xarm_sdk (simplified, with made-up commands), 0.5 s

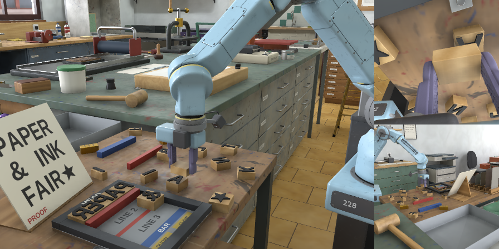R 479 -313 64, 0 1 -100, 11 -99 -1, 41. Base. Camera 1044 132 388, -74 -60 -30, -63 78 0
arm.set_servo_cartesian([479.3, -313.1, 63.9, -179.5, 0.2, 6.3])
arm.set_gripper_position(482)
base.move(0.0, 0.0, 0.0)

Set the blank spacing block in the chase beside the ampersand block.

arm.set_servo_cartesian([603.7, -310.2, 59.3, -179.9, 0.8, 10.2])
arm.set_gripper_position(414)
base.move(-0.1, 0.0, 0.0)
